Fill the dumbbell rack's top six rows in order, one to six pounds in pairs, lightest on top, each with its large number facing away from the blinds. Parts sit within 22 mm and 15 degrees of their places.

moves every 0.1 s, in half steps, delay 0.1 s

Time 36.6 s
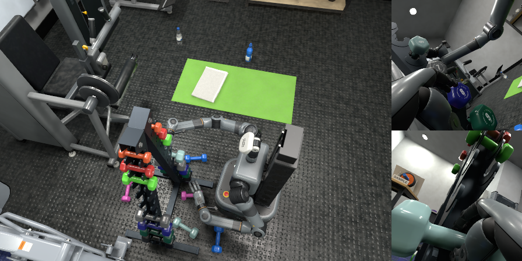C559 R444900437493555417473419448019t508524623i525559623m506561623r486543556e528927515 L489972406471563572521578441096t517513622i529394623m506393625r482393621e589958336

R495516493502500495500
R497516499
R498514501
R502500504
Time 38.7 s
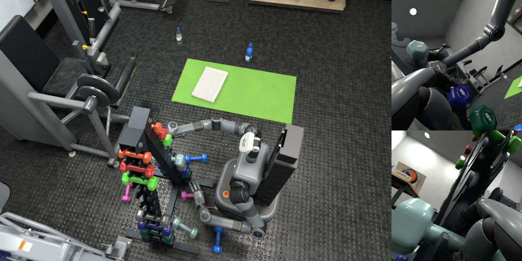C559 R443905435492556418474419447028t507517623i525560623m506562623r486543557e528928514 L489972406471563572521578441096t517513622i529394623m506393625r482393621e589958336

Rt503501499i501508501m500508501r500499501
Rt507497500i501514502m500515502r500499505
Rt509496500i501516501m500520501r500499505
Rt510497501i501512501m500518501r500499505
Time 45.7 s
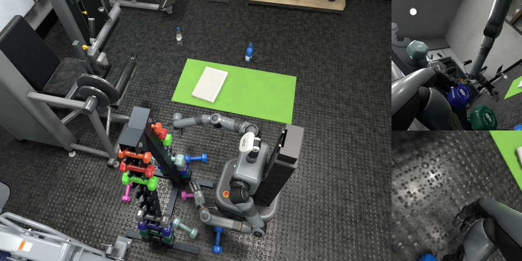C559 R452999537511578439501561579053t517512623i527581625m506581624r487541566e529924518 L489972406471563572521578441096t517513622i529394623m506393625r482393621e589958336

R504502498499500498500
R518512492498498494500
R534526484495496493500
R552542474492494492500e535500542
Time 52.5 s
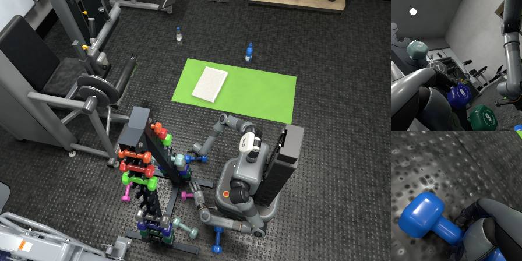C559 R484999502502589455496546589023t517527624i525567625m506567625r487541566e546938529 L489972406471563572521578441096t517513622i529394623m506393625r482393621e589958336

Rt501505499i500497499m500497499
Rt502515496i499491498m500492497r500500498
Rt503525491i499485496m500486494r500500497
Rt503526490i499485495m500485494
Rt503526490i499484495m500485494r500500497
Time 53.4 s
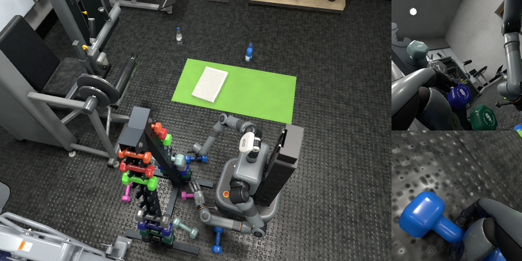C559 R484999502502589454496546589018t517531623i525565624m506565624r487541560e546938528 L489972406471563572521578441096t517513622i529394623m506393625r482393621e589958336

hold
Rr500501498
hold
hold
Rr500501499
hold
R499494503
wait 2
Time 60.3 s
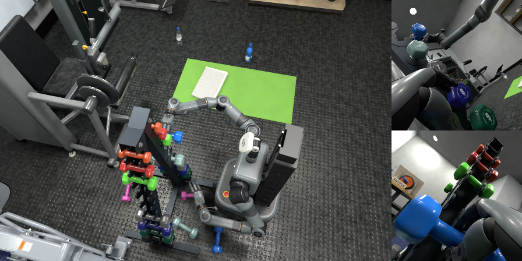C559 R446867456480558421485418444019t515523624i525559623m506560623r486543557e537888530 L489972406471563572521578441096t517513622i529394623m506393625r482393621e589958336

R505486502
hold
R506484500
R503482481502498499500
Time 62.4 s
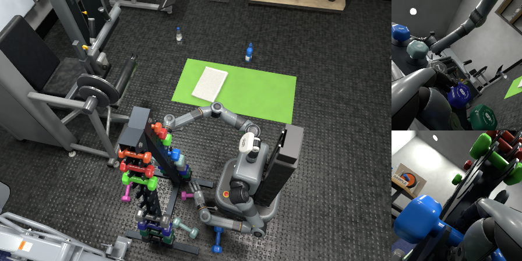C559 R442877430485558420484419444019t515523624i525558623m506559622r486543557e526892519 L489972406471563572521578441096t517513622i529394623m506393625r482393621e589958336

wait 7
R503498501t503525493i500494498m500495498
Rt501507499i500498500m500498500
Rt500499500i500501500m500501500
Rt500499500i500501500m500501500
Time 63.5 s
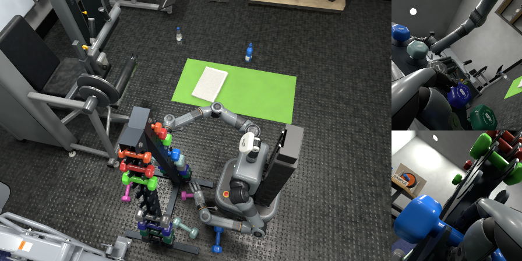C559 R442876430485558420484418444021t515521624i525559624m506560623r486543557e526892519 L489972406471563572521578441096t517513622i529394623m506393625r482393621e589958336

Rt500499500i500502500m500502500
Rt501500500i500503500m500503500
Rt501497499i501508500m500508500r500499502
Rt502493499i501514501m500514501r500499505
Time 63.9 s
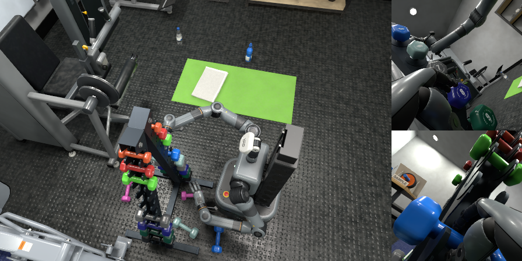C559 R442876430485558420484419444026t515518624i525561624m506562623r486543557e526891519 L489972406471563572521578441096t517513622i529394623m506393625r482393621e589958336

Rt502492499i501516501m500515501r500498506
Rt501497500m500511501r500499506
Rr500499505
Rt500502500i500502500
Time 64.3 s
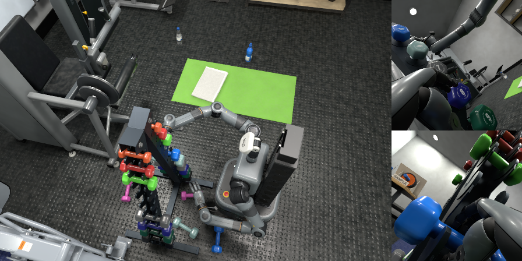C559 R442876430485558420484419444050t517512623i526578624m506578624r487541564e526891519 L489972406471563572521578441096t517513622i529394623m506393625r482393621e589958336

Ri500501500r500500502
hold
Ri500501500
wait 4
R501500497
hold
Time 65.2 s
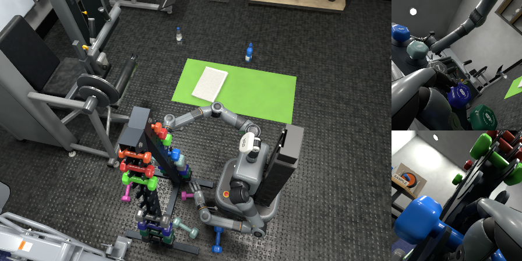C559 R442876430485558420484419444049t517513623i527580624m506579624r487540566e526891519 L489972406471563572521578441096t517513622i529394623m506393625r482393621e589958336

hold
hold
R503492518
R507482538
R511474558
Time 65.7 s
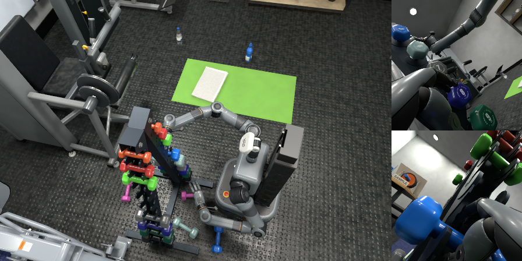C559 R443875432485558420484419444049t517513623i527580624m506579624r487540566e528891521 L489972406471563572521578441096t517513622i529394623m506393625r482393621e589958336

R515472572
R518474584500504500500
R521478587500510500500
R520490568503520501500
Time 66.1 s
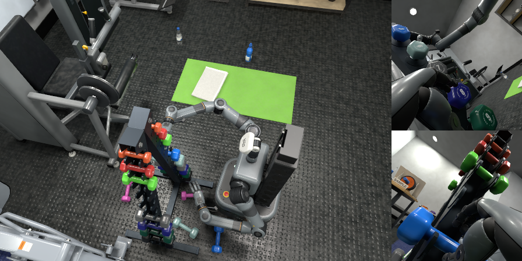C559 R446870448483558420483419444049t517513623i527580624m506579624r487540566e535889529 L489972406471563572521578441096t517513622i529394623m506393625r482393621e589958336

R514506544504528500500
R511534537504532500500
R509560542503532501500
R511580547503530501500
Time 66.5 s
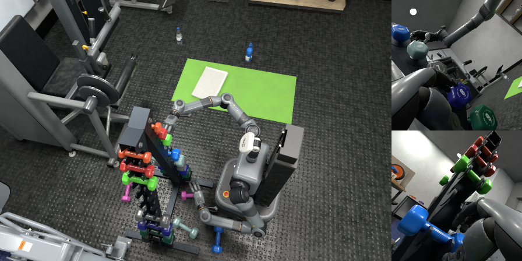C559 R449874459467560427472420447049t517514623i527580624m506579624r487540566e548891540 L489972406471562572521578441096t517513622i529394623m506393625r482393621e589958336

R517586545503526501500
R531586539503522501500
R546584533502518499500
R559578527502514499500
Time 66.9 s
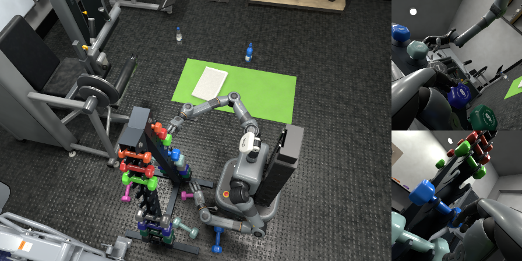C559 R452890467454560435463420452049t517514623i527580624m506579624r487540566e559899546 L489972406471563572521578441096t517513622i529394623m506393625r482393621e589958336

R565578525502514499500
R568576524503514501500
R568574522503512501500
R568574522502512499500
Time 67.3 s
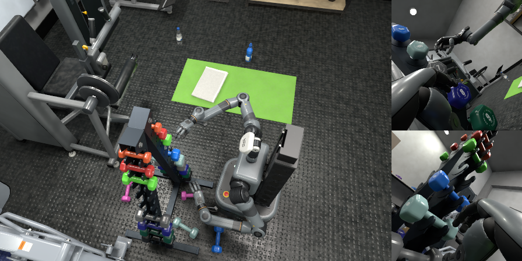C559 R467909474446561442458421455049t517514623i527580624m506579624r487540566e583910551 L489972406471562572521578441096t517513622i529394623m506393625r482393621e589958336

R568576522502512499500
R568576522502510499500
R568576522500510500500
R569578521500510500500
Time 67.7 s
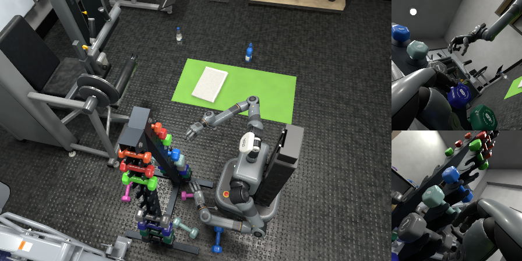C559 R481925479441562448454421458049t517514623i527580624m506579624r487540566e603919548 L489972406471562572521578441096t517513622i529394623m506393625r482393621e589958336

R568578524500512500500
R566576522501512497500
R568578522501510497500
R566578522500510500500
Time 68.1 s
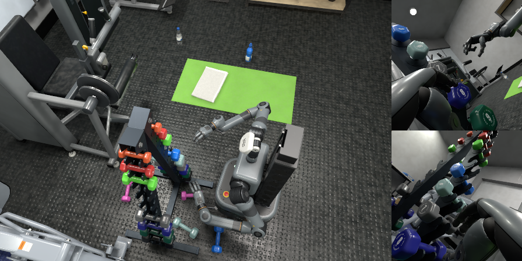C559 R496941484437563454450422462049t517514623i527580624m506579624r487540566e623926539 L489972406471562572521578441096t517513622i529394623m506393625r482393621e589958336

R566580522500510500500
R566580522500510500500
R564578523502510499500
R561576522502510499500
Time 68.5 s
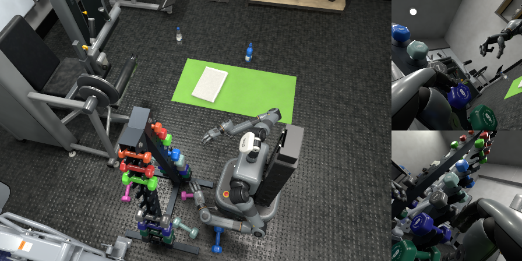C559 R510957489433562460448422466049t517514623i527580624m506579624r487540566e640930526 L489972406471562572521578441096t517513622i529394623m506393625r482393621e589958336

R555568518500508500500
R543552515500506500500
R531540511499506498500
R516520506
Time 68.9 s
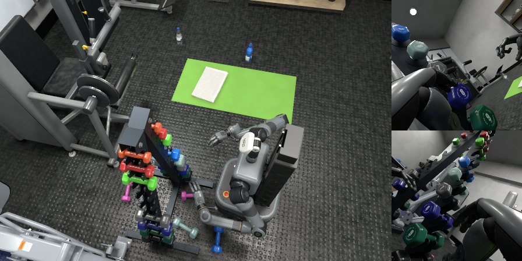C559 R520970493430562465446422468049t517514623i527580624m506579624r487540566e648930517 L489972406471563572521578441096t517513622i529394623m506393625r482393621e589958336

hold
R500500500
hold
hold
B494500501
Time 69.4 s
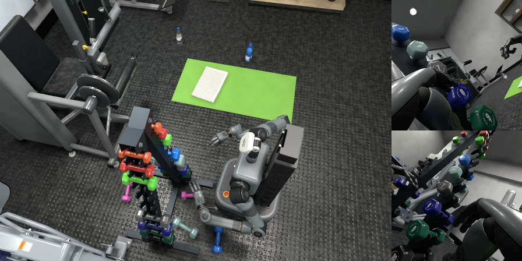C559 R522972493430563465445422469049t517514623i527580624m506579624r487540566e648930517 L489972406471563572521578441096t517513622i529394623m506393625r482393621e589958336

B484500503
B473500506
B463500510
B454499512
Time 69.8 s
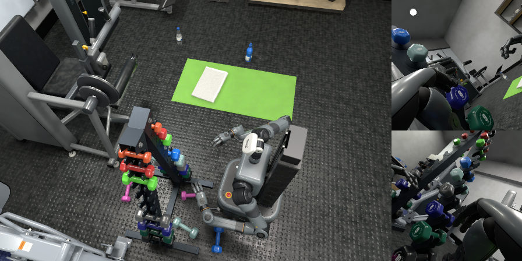C559 R529972490431563464446422469049t517514623i527580624m506579624r487540566e657930514 L497972403470563572522578441096t517513622i529394623m506393625r482393621e599958332

B446499514
R500500500 B439499513
B435499512
B433499513
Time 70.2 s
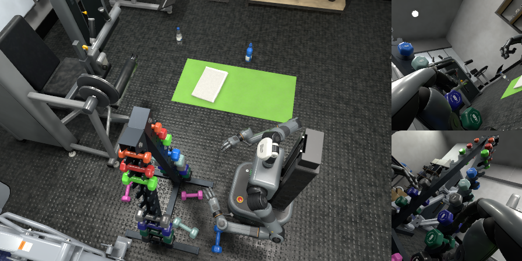C559 R549972480432563462447422466049t517514623i527580624m506579624r487540566e677930508 L520972391467563571524578442096t517513622i529394623m506393625r482393621e627958324

B433499514
B434499514
B439499513
B444499511
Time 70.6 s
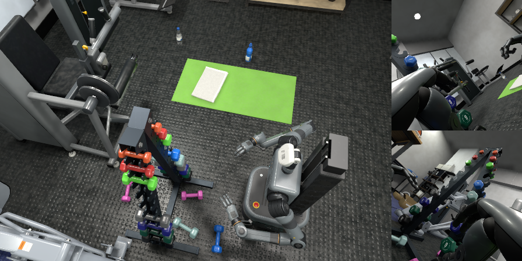C559 R570972470434563459448422465049t517514623i527580624m506579624r487540566e694930504 L545972380465563570526578443096t517513622i529394623m506393625r482393621e650958318

B451499509
B460500507
B469500506
B481500504
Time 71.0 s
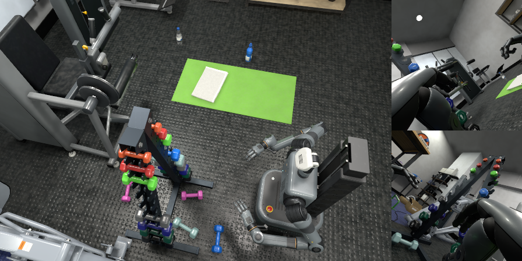C559 R591972462435563457449422463049t517514623i527580624m506579624r487540566e715930499 L569972371462562568528578444096t517513622i529394623m506393625r482393621e677958312

B492500503
hold
hold
hold
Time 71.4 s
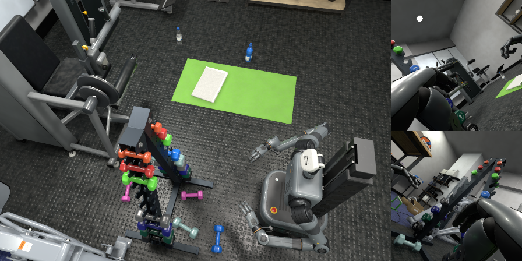C559 R594972460435563457450422463049t517514623i527580624m506579624r487540566e716930499 L572972370462562568528578444096t517513622i529394623m506393625r482393621e680958312

hold
hold
Lr501507501
Lr503532498
Lr505561475
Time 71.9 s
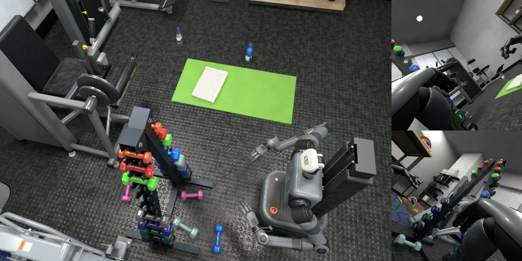C559 R593972460435563457450422463049t517514623i527580624m506579624r487540566e716930499 L572972370462563568528578444096t517513622i529394623m506393625r483405622e680958312

Lr504556450
Lr502531454
Lr500507474
Lr500502492
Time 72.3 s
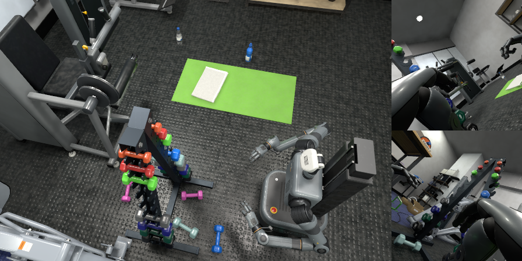C559 R594972460435563457450422463049t517514623i527580624m506579624r487540566e716930499 L572972370462563568528578444096t517513622i529394623m506393625r487460572e679958312

Lr500500495
Lr500499496
L498498501501500502500
L496492500504500505500e497500497
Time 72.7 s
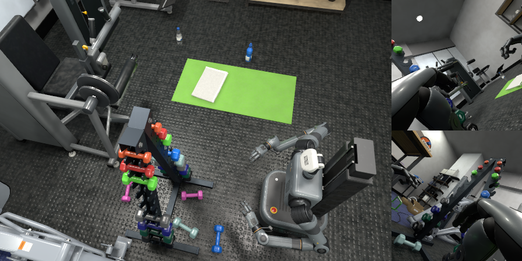C559 R594972460435563457450422463049t517514623i527580624m506579624r487540566e716930499 L572972370462562568528578444096t517513622i529394623m506393625r487460567e679958312

L493486499507500506500e495500493
L490484496510498509500e492500492
L485480495514498512500e492502490
L482476492514496514500e489502489
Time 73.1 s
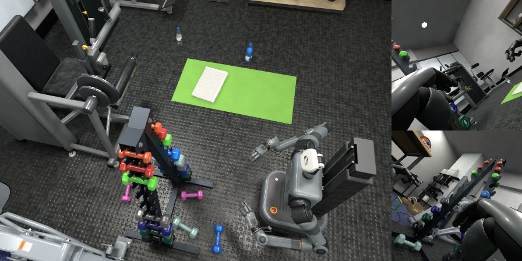C559 R594972460435563457450422463049t517514623i527580624m506579624r487540566e716930499 L570968369457554572523584451096t517513622i529394623m506393625r487460567e678958310

L478474490517494515500e486500488
L472472486520492516500e484500487
L468474481521488515500e480502484
L464478476521486515500e480502482
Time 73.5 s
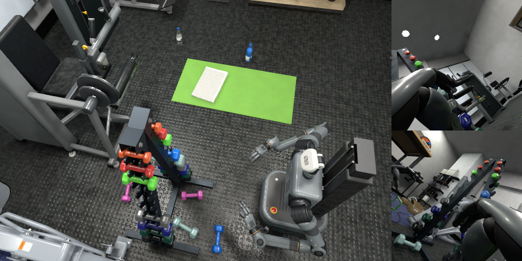C559 R594972460435563457450422463049t517514623i527580624m506579624r487540566e716930499 L564962366448539576516592464096t517513622i529394623m506393625r487460567e674958307

L460484471521482515500e478500483
L454490467520478511500e477498481
L450500462520476507500e476498480
L448512459519474503500e474500480
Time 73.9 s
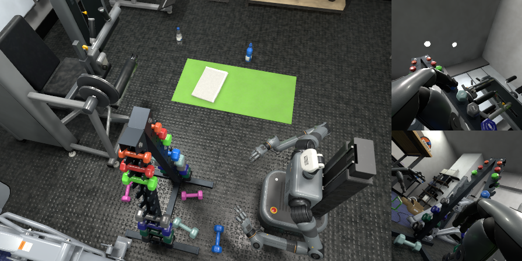C559 R594972460435563457450422463049t517514623i527580624m506579624r487540566e716930499 L555959360436524573512597479096t517513622i529394623m506393625r487460567e671958304

L447524457515470500500e475498482
L446534458511468495500e473496481
L446548458509468490500e473496481
L448562459505468485500e473496481
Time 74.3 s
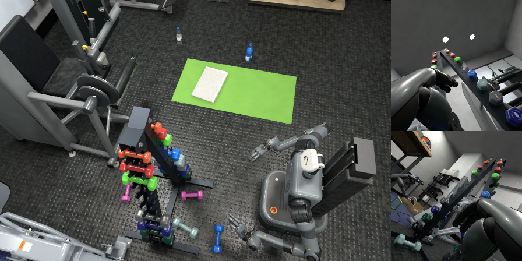C559 R594972460435563457450422463049t517514623i527580624m506579624r487540566e716930499 L541966349420518558517598494096t517513622i529394623m506393625r487460567e663957298

L456570462501470482500e473494481
L461580464497470477500e473492481
L469586467494472474500e475492482
L476590473491476473500e476492484
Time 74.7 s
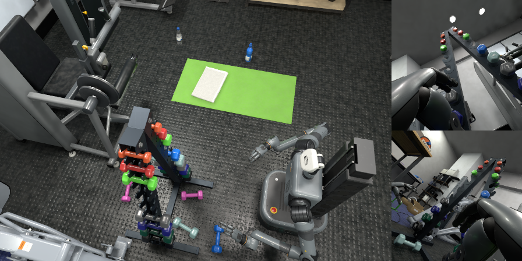C559 R594972460435563457450422463049t517514623i527580624m506579624r487540566e716930499 L532983341414531540533594498096t517513622i529394623m506393625r487460567e657956294

L483592475490480472500e476490484
L491592478488482470500e477490486
L501590482487484469500e479490485
L507584486487488469500e481490486
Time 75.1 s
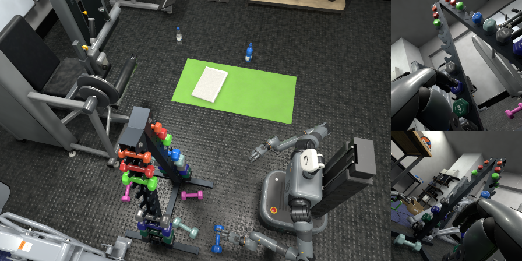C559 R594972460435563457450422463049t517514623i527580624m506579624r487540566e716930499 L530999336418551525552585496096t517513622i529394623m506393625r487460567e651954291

L510576487486492471500e482490488
L513570490487494473500e483490490
L516562491488496477500e483490490
L519554494491498478500e485490491
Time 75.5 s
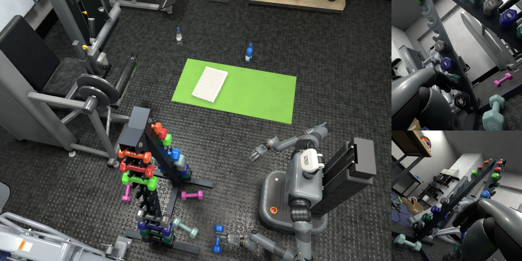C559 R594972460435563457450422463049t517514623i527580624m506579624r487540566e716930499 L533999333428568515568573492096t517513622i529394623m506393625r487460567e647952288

L517544493492498480500e487490490
L516536496493498483500e488492492
L512528497493500488500
L507518497494500492500
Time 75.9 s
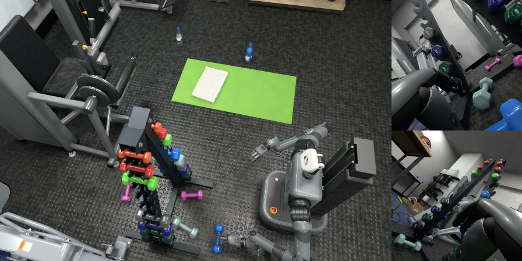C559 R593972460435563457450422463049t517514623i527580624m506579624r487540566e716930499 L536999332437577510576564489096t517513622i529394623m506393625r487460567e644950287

L506512498498500494500
hold
hold
Lt500499500m500501500
Lt500494502i499506501m500506500
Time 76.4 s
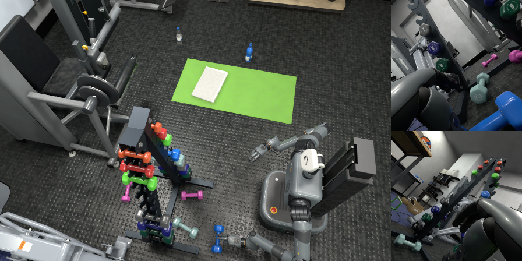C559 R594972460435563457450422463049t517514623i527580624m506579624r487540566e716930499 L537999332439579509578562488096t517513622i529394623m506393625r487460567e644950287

Lt500489502i499511501m500512500
Lt500486501i499511501m500512500
Lt500489500i499512500m500512500
Lt500491499i499512500m500512500
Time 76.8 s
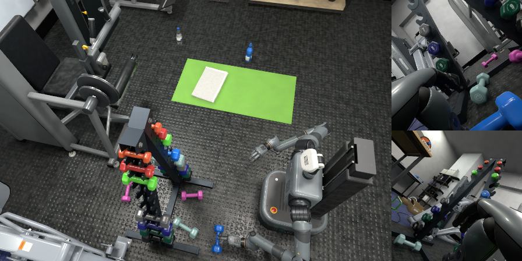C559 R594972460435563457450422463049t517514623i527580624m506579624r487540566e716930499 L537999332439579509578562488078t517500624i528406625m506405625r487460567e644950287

Lt500489500i499511500m500512500
Lt500493500i500501500m500502500r500500499
Lt500483499i500505500m500506499r500500497
Lt500501500i500500499m500501500r500500499
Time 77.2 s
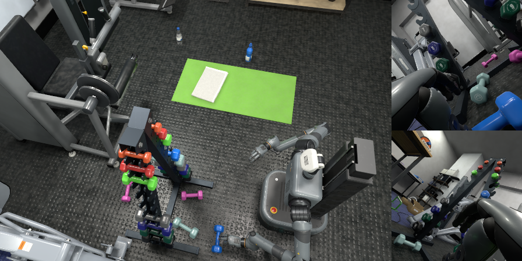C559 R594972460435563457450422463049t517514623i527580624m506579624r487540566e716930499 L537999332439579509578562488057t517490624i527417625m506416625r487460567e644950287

Lt500491499i499507499m500507499r500500499
Lt500505500i500501500m500500501r500500502
hold
Lr500500501
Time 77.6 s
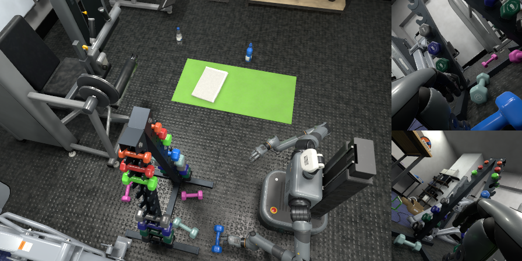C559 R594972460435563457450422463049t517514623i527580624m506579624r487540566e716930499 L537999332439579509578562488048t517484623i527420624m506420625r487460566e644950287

Li500499500
hold
hold
L491516504500496494500
L477532507498492486500
